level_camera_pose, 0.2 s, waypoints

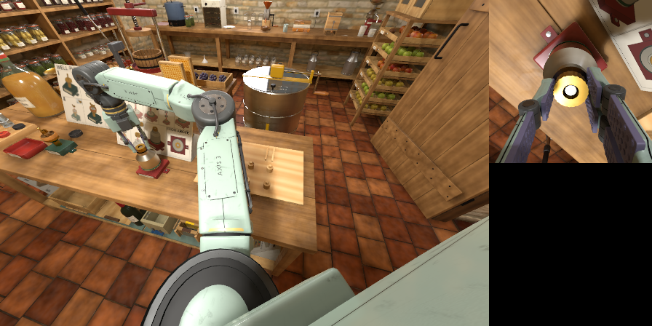R -402 419 467, 0 100 0, 81 0 59, 34. Base. Head -22 48. Camera 557, 0 74 67, 100 0 0
R400605367500600500581500559034 B500500500 E500500

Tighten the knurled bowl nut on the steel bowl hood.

R400605367500600501599500516025 E501500
